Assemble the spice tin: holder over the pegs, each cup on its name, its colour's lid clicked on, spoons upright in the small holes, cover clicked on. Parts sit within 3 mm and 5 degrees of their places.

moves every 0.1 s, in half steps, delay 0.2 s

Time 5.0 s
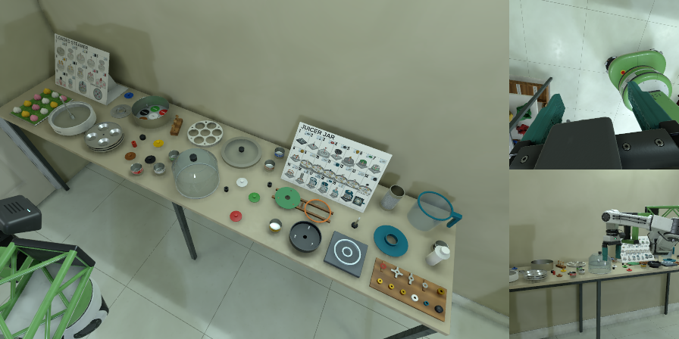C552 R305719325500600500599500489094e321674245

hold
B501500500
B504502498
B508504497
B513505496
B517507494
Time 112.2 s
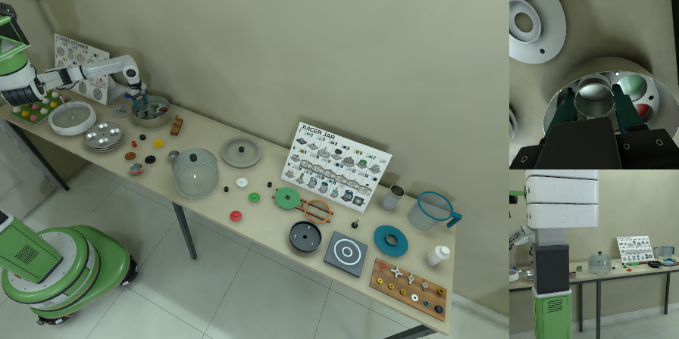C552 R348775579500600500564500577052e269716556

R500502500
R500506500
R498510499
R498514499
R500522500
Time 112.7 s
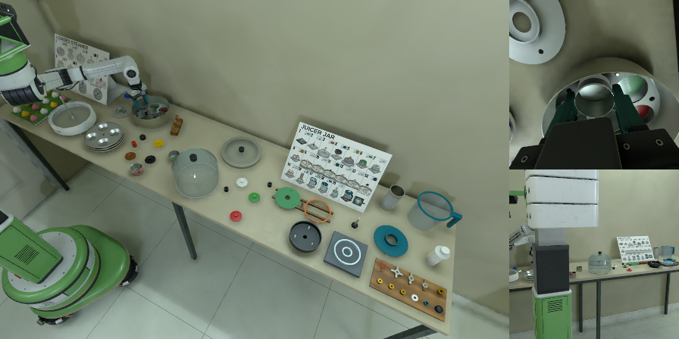C552 R348776579500600500564500577052e269716556

R500524500
R500516500
hold
hold
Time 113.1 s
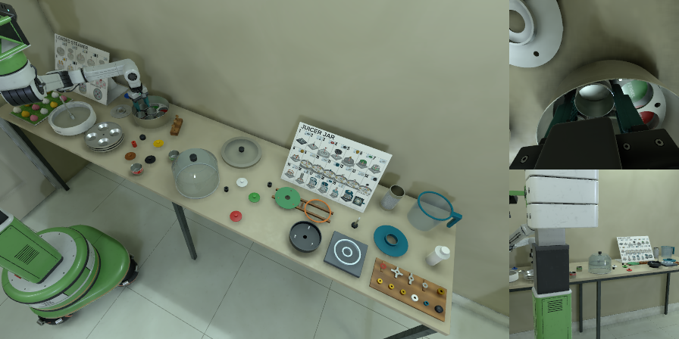C552 R348781579500600500564500577052e269719554

R500500500500500500510
R500500500500500500507
hold
hold
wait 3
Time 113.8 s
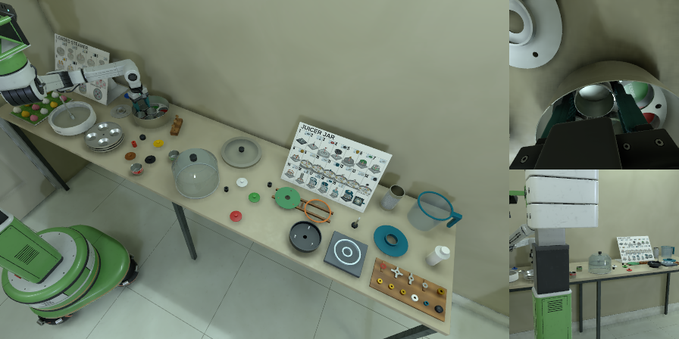C552 R348781579500600500564500577061e269719554

hold
R500472500
R500446500e495474514
R500436497500504500500e494468516
R501440490500508500507e495470514
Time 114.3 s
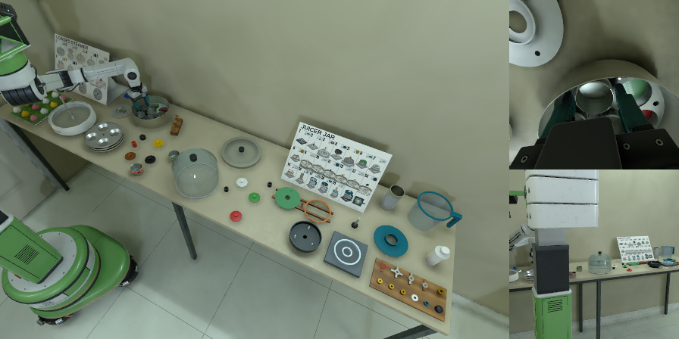C552 R348778579500600500564500577059e269718555

R506450466500514500500
R509464438500522500500
R514478411500528500500
R517488395500528500500e508506499
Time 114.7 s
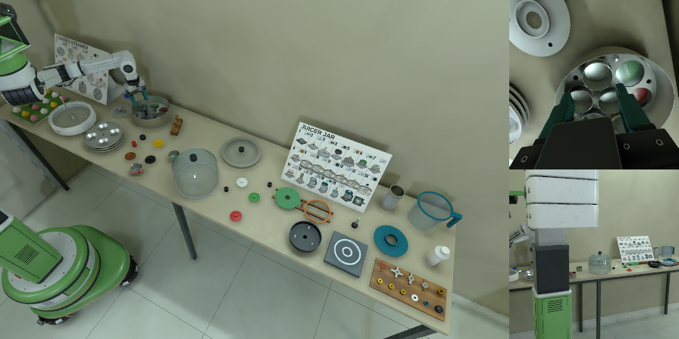C552 R349766574500600500570500572066e268712557

R518496388500528500500
R517500387500530500500
R518500385499530502500e533510502
R518500385499528502500e545484516
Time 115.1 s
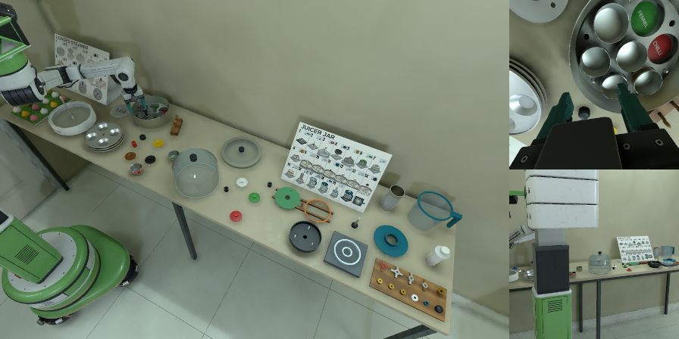C552 R352764553501600501583499556066e269714557

R517500387499528502500e552484516
R517500387500528500500e561502506
R518500385500528500500e571516498
R518500385498528499500e584500502
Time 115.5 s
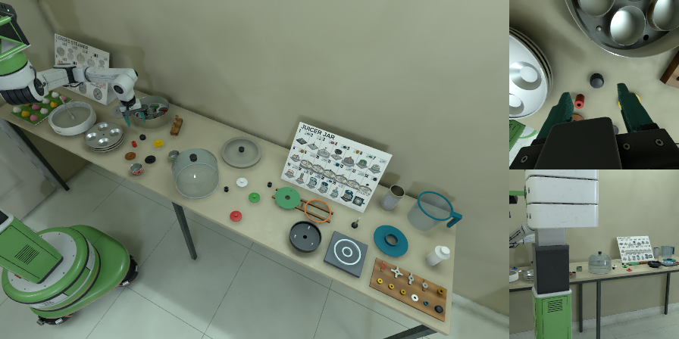C552 R356764528500600501593500537066e278713559

R518500385497528500500e597486505
R517498387499528502500e604496493
R517500387500528500500e607514475
R518500385500530500500e610522463
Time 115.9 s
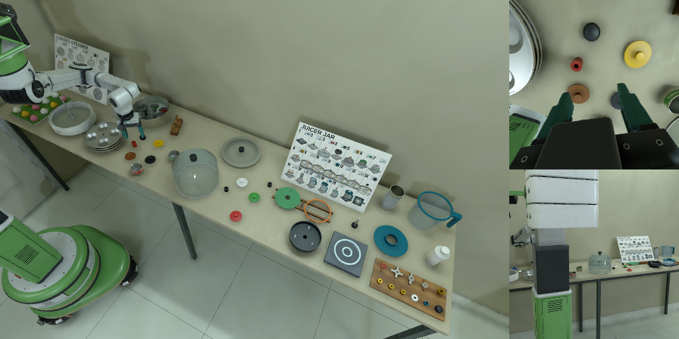C552 R360764504500600500599500517066e296713560

R520504387498530499500e608522453
R517512393500530500500e600522447
R513530410500530500500e579522450
R510546431499528502500e553520458
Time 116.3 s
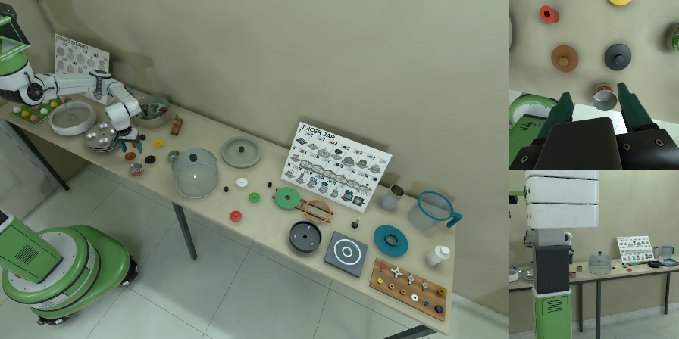C552 R363765480500600500600500495066e319717552

R507550458498522499500
R503542481498516499500
R501524496
R500508500500502500500
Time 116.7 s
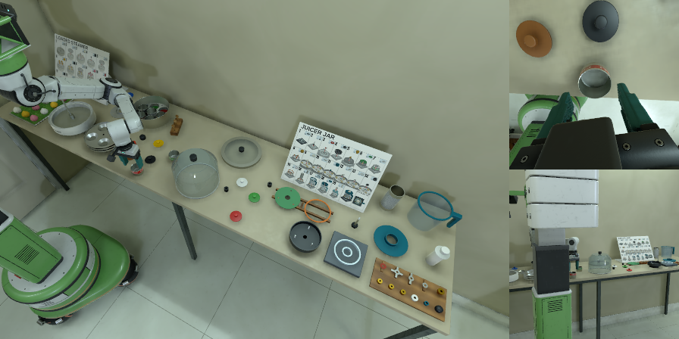C552 R365774468500600501597500477066e332721543

hold
R500500500
hold
R500506500
R500520500
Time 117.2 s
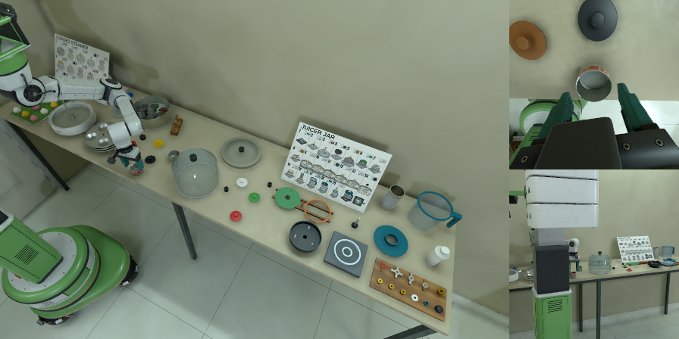C552 R365776467500600500597500475066e331722543

R502528501
R502528501
R500520500
hold
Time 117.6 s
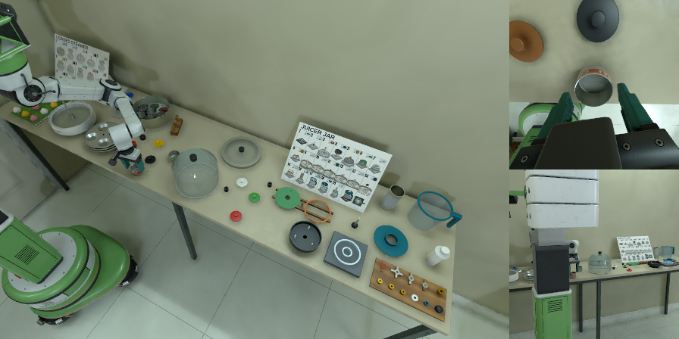C552 R365780468500600500597500475066e330723542

hold
hold
R500498500498500499474
hold
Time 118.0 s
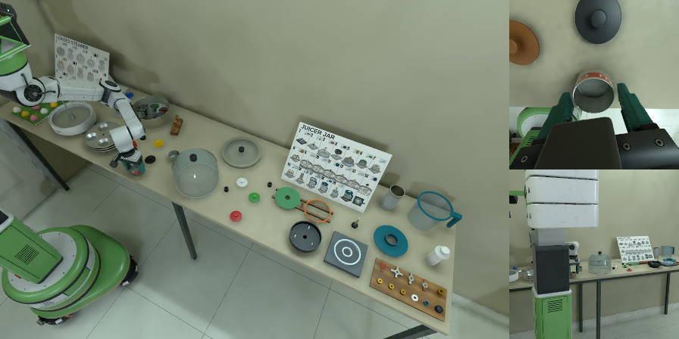C552 R365782468500600500597500475066e329724542

R500500500
hold
hold
hold
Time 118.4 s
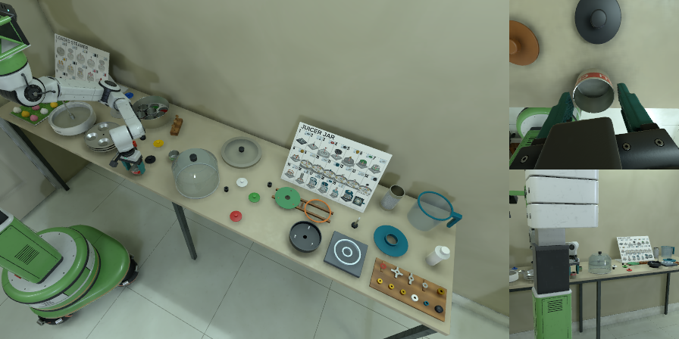C552 R366782468501600500597499475064e329724542

hold
hold
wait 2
R500474500e513486503
R500444503500502503500e520474507
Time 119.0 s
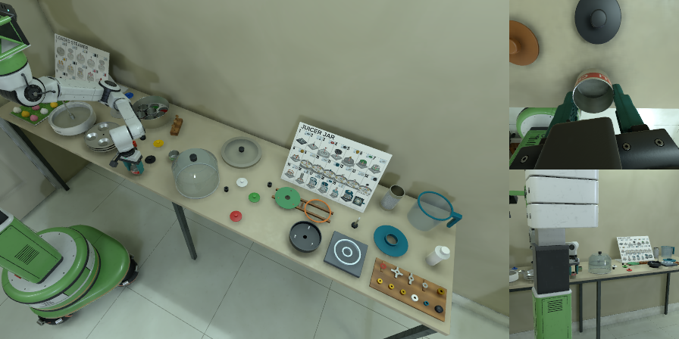C552 R366782468501600500597499475052e329724542

R501418511500504503500e519464514
R503406524500506500500e514450523
R504416546500508500500e504418546
R504438568500510500500e479418554
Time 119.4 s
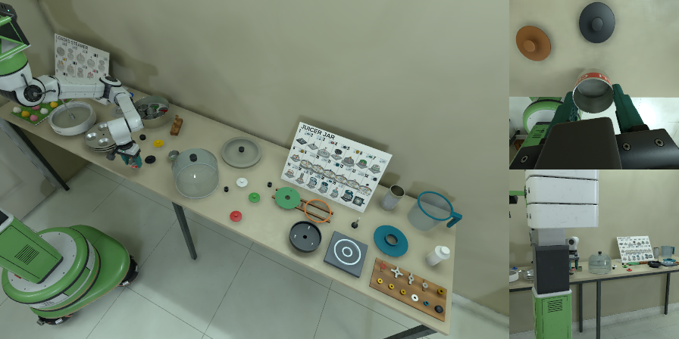C552 R366770469500600500596500473052e332720544

R507464589502510501500e446440559
R508482606500508500500e420460552
R510494616500508500500e410466548
R509498617500508500500e412468540
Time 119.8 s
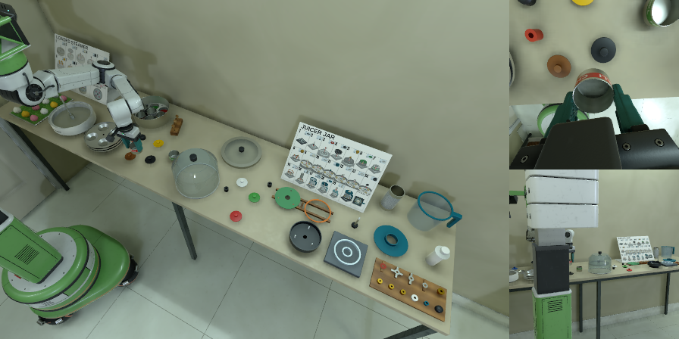C552 R367758485500600500594500466052e327705554

R509500614500508500500e424468529
R510500616502506501500
R510500616502506501500
R510500616501508498500
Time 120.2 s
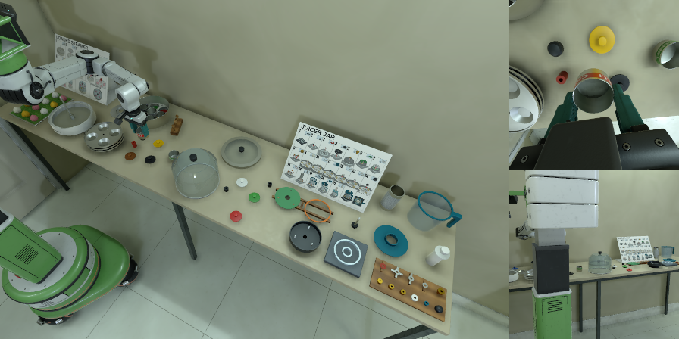C552 R369758509500600500592500461052e309698563

R509500614501508498500e448494508
R509498614501508498500
R509498614500508500500
R510500616500508500500
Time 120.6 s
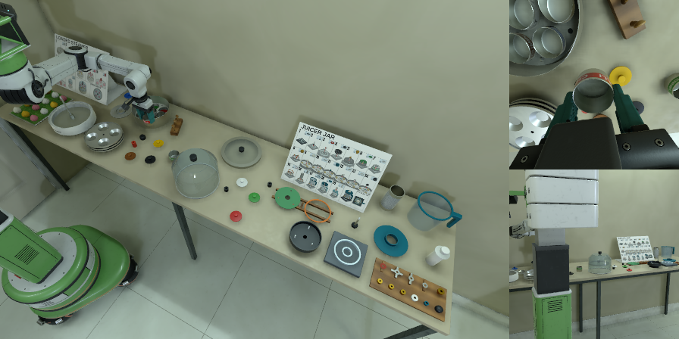C552 R371758534500600500590500456052e297695566

R512500614501508498500e489486504
R510500613503508500500e499482504
R509502611503508500500e506486502
R508508603500506500500e513494501
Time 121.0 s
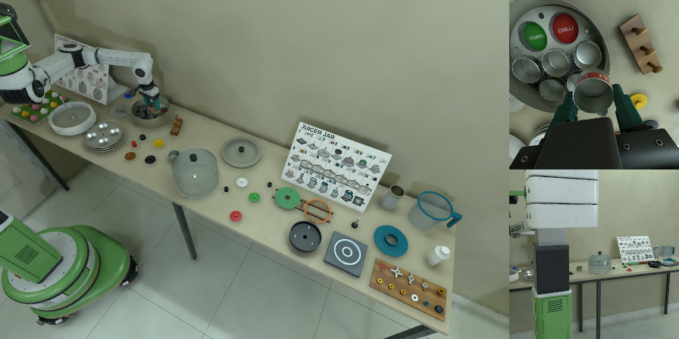C552 R374758559500600500587500451052e292693567

R506514578500506500500
R506518548
R503512521503502500500
hold
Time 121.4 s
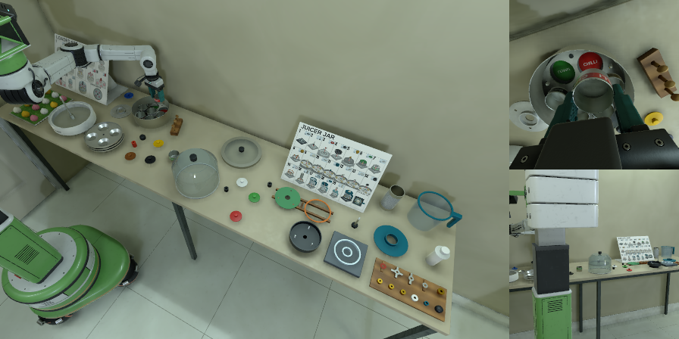C552 R375760577499600499585500447052e294692567

hold
hold
hold
hold
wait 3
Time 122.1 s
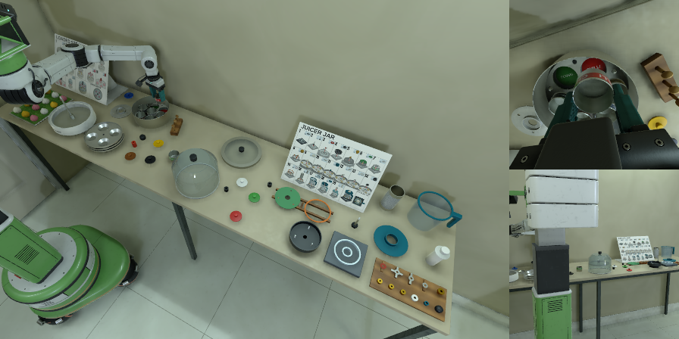C552 R375761579499600500584501446052e295692567

R500516497498502499500
R500534497
R500552497
R500556497
R498550499e505520494
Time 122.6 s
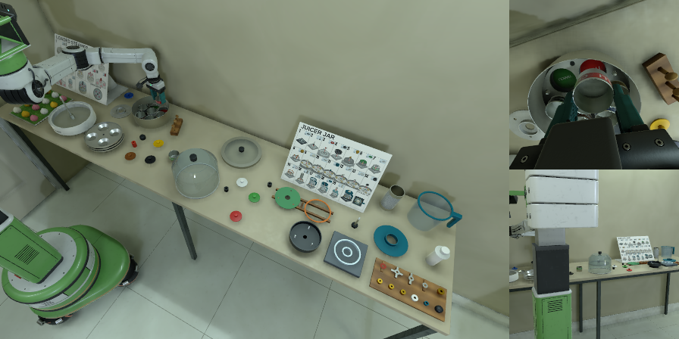C552 R375765579500600499584500446052e294695566

R500534500
R500516500
hold
hold
